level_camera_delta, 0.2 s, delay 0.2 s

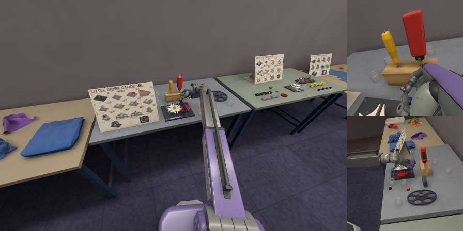R 57 559 850, -73 64 -23, -20 12 97, 0, tips 18 39 103, 20 54 103, 7 33 73, -8 29 66, -17 31 58. Base. Camera 644, 0 67 74, 100 0 0

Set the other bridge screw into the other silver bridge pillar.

R500504500500500500500t500503498i500497498m500500500r500500498l501500501
